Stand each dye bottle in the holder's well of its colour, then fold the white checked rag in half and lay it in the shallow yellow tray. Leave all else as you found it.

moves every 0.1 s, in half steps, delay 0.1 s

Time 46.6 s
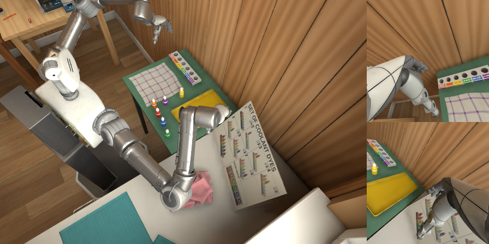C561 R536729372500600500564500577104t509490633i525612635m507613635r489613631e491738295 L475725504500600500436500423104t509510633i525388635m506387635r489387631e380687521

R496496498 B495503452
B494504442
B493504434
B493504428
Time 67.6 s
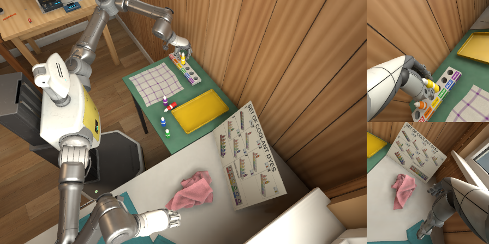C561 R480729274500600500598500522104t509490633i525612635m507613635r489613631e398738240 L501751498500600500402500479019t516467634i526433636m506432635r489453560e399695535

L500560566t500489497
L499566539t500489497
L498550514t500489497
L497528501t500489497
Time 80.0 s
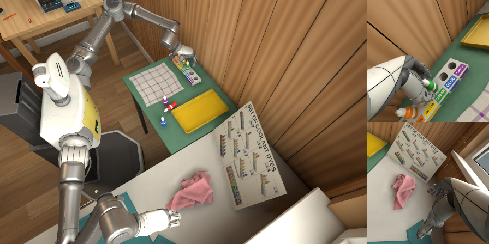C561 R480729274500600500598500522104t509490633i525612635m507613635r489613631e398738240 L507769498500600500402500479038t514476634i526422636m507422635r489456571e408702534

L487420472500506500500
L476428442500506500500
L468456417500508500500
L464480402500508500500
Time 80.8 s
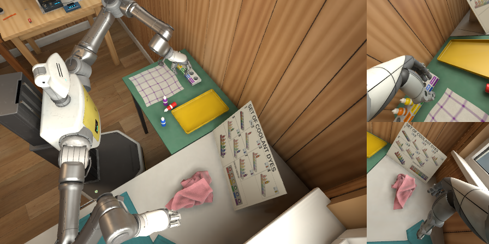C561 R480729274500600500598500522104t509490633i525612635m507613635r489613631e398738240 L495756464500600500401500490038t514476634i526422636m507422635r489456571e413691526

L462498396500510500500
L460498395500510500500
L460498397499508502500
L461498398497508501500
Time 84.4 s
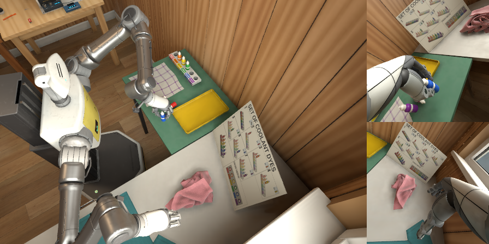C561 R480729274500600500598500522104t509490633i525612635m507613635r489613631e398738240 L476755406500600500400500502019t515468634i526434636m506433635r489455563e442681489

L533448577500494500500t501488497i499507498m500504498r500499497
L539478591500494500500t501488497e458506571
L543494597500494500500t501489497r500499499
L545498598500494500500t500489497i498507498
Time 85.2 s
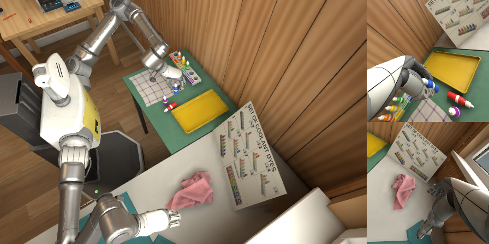C561 R480729274500600500598500522104t509490633i525612635m507613635r489613631e398738240 L495751447499600500400499493019t516468634i526434636m507433635r489454560e423687517

L542498599501494498500t500489497e465516537
L543498597501494498500t500489497
L543498597501494498500t500489497
L542500599500494500500t500489497
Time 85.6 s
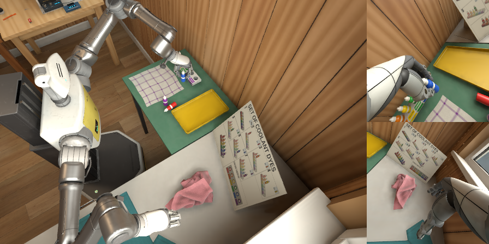C561 R480729274500600500598500522104t509490633i525612635m507613635r489613631e398738240 L503751465500600500401500489019t516468634i526434636m507433635r489454560e416691524

L540504598t500489497
L540514594499496497500t500489497
L533540577t500489497
L521564554t500489497
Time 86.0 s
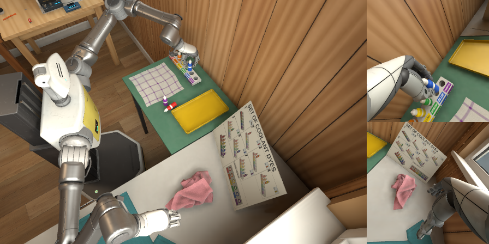C561 R480729274500600500598500522104t509490633i525612635m507613635r489613631e398738240 L512755485500600499401500487019t516468634i526434636m507433635r489454560e414698529

L511562529t500489497
L502544510t500489497
L497520501t500489497e505502498
Lt499489497
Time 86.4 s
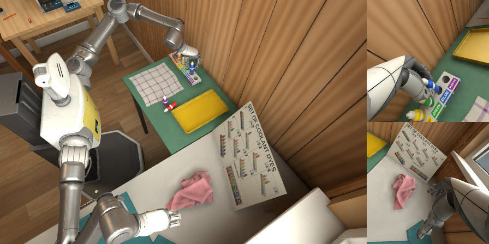C561 R480729274500600500598500522104t509490633i525612635m507613635r489613631e398738240 L514765488500600500401500487019t516468634i526434636m507433635r489454560e414702530

Lt499489497
Lt499489497
L497500501t499489497
L498506499t499489497
L496514498t499489497
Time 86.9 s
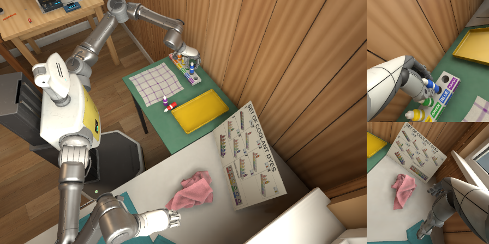C561 R480729274500600500598500522104t509490633i525612635m507613635r489613631e398738240 L514765488500600500401500487019t516468634i526434636m507433635r489454560e415701530

L496522498t499489497
L497526501t499489497
L499524502t499489497
L497522501t499492498i499505498m500503499
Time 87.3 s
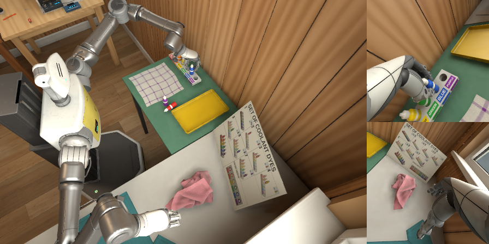C561 R480729274500600500598500522104t509490633i525612635m507613635r489613631e398738240 L513771488500600500401500487019t516468634i526434636m507433635r489454560e415704530

L497514501t500497500i500502500m500501500
L497506501t500501500i500499500m500499500
hold
Lt500501500i500499500m500499500
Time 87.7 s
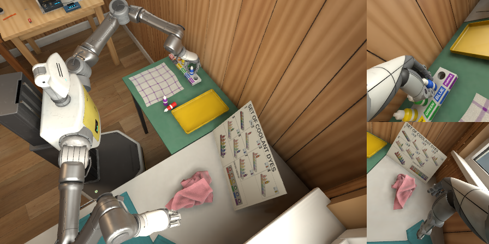C561 R480729274500600500598500522104t509490633i525612635m507613635r489613631e398738240 L513773488500600500401500487022t515470634i526432636m507431635r489454560e416704530

Li500499500m500499500
Lt500503500i500497500m500497500
Lt499506500i499492500m500493500r500501503
Lt499507500i499491500m500492500r500502506
Lt499504500r500503507
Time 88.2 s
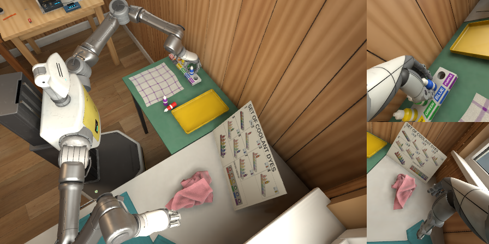C561 R480729274500600500598500522104t509490633i525612635m507613635r489613631e398738240 L513773488500600500401500487034t514475634i526425636m507425635r489455563e416704530

Li500497499r500501506
L499494502r500500505
L497480501500498500500r500500503
L495460497500494500500
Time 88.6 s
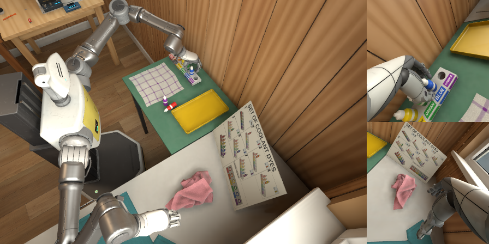C561 R480729274500600500598500522104t509490633i525612635m507613635r489613631e398738240 L513771488500600500401500486038t514477634i525422635m507422635r489456571e416704530

L486434487500488500500
L476420471500482500500
L459434446500478500500
L444462425502474501500
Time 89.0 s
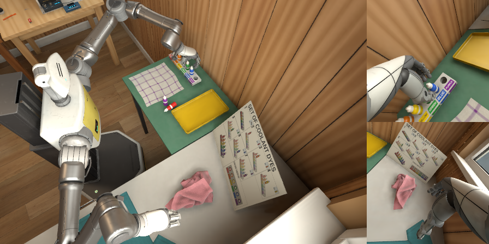C561 R480729274500600500598500522104t509490633i525612635m507613635r489613631e398738240 L509758481501600499403500474038t514477634i525422635m507422635r489457571e415696528

L435484417502474501500e521456465
L433496411499474502500
L431500411499472502500
L431500411501474503500
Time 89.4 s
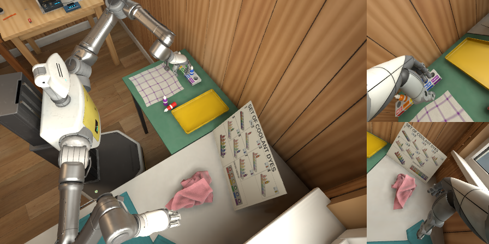C561 R480729274500600500598500522104t509490633i525612635m507613635r489613631e398738240 L495756463501600500411501455038t514477634i525422635m507422635r489457571e420688520

L431500411501476503500
L431502411499478502500
L434506414499482502500
L439512423499488502500
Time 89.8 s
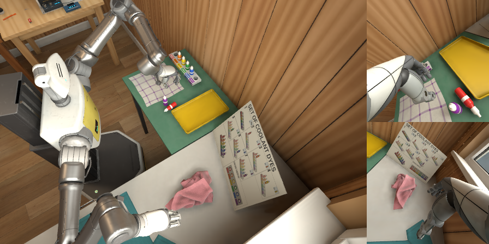C561 R480729274500600500598500522104t509490633i525612635m507613635r489613631e398738240 L479757442501600500420500440038t514477634i526422635m507422635r489457571e430682507

L456520447e535492448
L477524474
L491514491
hold
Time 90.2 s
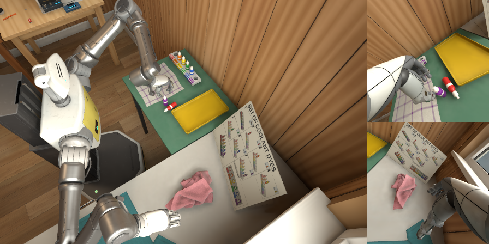C561 R480729274500600500598500522104t509490633i525612635m507613635r489613631e398738240 L475760436500600500420500439038t514477634i526422635m507422635r489457571e435682500

L496500500500500500500
hold
L497498501
L499500502
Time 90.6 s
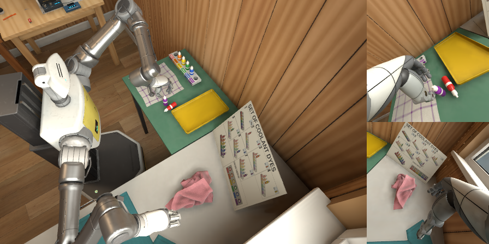C561 R480729274500600500598500522104t509490633i525612635m507613635r489613631e398738240 L475761436500600500420500439038t514477634i526422635m507422635r489457571e435682500

L499512502
L499528502
L497546501
L497556501t501497500i500501500m500502500
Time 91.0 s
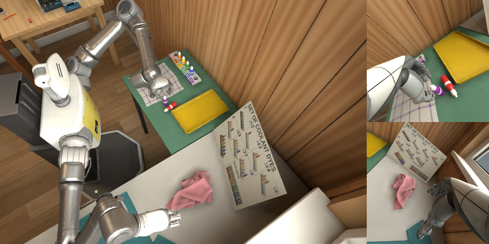C561 R480729274500600500598500522104t509490633i525612635m507613635r489613631e398738240 L475768436500600500420500439038t514477634i526422635m507422635r489457571e438685500

L497550501t501494500i500504500m500505500
L497534501m500505500
L497516501t501495500i500504500m500505500
L497506501t501495500i500504500m500505500
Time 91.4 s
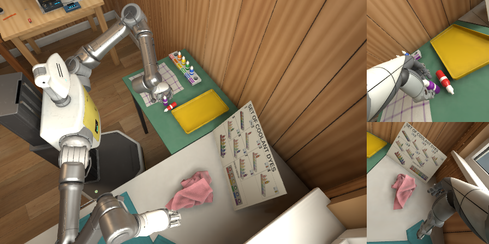C561 R480729274500600500598500522104t509490633i525612635m507613635r489613631e398738240 L475775436500600500420500439028t515471634i525426635m507428635r489457571e441690499

L497502501i500504500m500505500
L496502503t501496500i500504500m500505500
Lt500501500i500504500m500501500
L499500502i500504500
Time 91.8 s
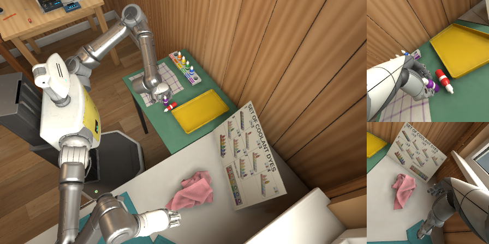C561 R480729274500600500598500522104t509490633i525612635m507613635r489613631e398738240 L475775436500600500420500439022t515469635i526431635m507432636r489457571e441690499

Lt500497499i500499500m500502499
Lt501491498i500500499m500504499r500500499
L497494501t501490498i500501499r500500497
L497480501500502500500t501491498i499503499m500504498
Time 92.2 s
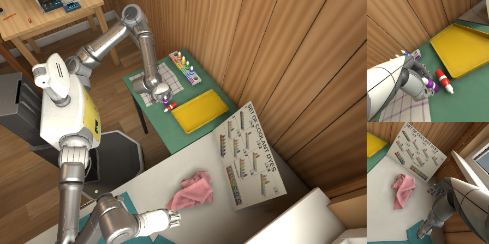C561 R480729274500600500598500522104t509490633i525612635m507613635r489613631e398738240 L475775436500600500420500439020t516467634i526430635m507432636r489456570e441690499

L499460502500506500500t501492498i499504499m500506498r500500497
L500430504500512500500t501492498r500500497
L507408510500516500500t501492498r500500497
L521406525500520500500t501492498r500499497
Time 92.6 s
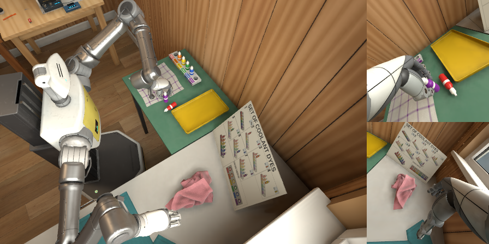C561 R480729274500600500598500522104t509490633i525612635m507613635r489613631e398738240 L477759438500600500415500448019t516467634i525431635m507432636r489456565e434683503

L541420544500522500500t501491498r500499497
L562454562500524500500t501490497i500504499m500506497r500499497e452504555
L574484572498526499500t501489497i499505499r500499497e461522555
L576498578498526499500t501489497m500507497
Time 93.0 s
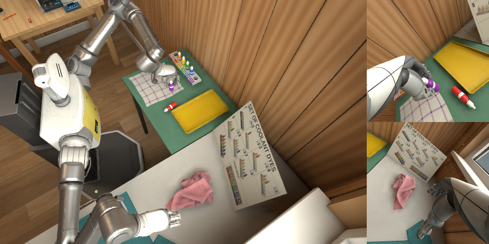C561 R480729274500600500598500522104t509490633i525612635m507613635r489613631e398738240 L491751451499600500407499464019t516466634i526431635m507432635r489455561e424683514

L577500580501526498500t501489497i499505499r500499499
L578500578501524498500t501489497r500499499
L577502576499522497500t501489497
L576506578499520497500t501489497
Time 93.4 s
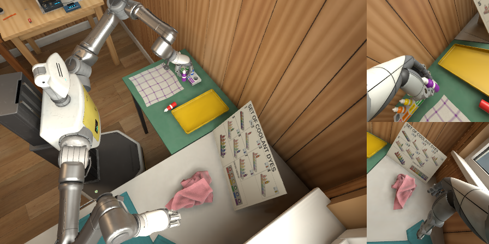C561 R480729274500600500598500522104t509490633i525612635m507613635r489613631e398738240 L508751467499600500402499481019t516466634i525431635m507432635r489454560e420691522

L574516574499516497500t501489497
L559546558499510497500t501489497
L539570540t501489497
L519566520501500498500t501489497e516528499
